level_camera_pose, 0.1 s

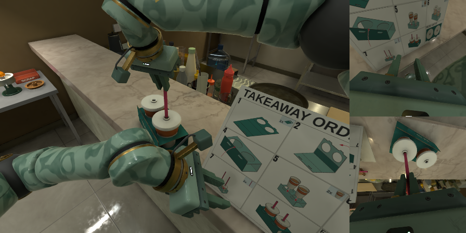R -32 224 403, 18 90 39, -91 0 41, 10. L 95 344 163, 77 64 3, 4 1 -100, 36. Base. Head 0 40. Camera 469, 0 64 77, 100 0 0
R492556351518590539409500541010 L524586291577564503504501400036 B500500500 E500500

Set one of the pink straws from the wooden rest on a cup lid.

R492557351518590539409501541010
